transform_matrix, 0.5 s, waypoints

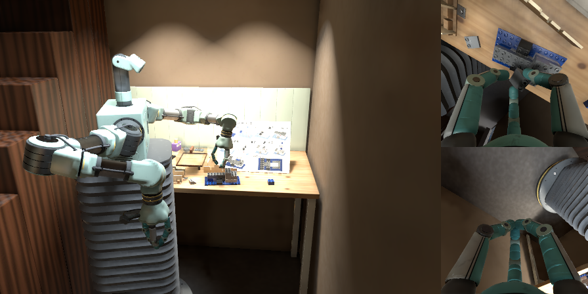R 150 -519 169, 1 0 -100, 14 99 0, 0, tips 0 -7 146, 7 5 146, -6 5 146. L 456 225 110, -21 -6 -98, 70 69 -19, 30, tips 0 25 146, 16 -9 145, -21 -14 146. Base. Camera 225 -1427 810, 13 93 -34, 99 -14 -1
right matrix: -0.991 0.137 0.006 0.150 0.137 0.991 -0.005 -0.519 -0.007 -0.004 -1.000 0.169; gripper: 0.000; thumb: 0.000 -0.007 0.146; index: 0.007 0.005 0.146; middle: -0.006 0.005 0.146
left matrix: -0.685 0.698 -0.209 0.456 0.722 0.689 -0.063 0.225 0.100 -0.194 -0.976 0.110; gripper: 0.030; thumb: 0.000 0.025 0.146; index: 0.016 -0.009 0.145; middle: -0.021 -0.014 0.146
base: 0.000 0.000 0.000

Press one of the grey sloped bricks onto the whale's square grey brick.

right matrix: -0.991 0.137 0.006 0.149 0.137 0.991 -0.006 -0.518 -0.007 -0.005 -1.000 0.170; thumb: 0.000 -0.004 0.145; index: 0.003 0.004 0.144; middle: -0.002 0.002 0.144
left matrix: -0.688 0.697 -0.201 0.457 0.720 0.691 -0.066 0.224 0.093 -0.190 -0.977 0.098; gripper: 0.015; thumb: 0.000 0.021 0.145; middle: -0.018 -0.008 0.144
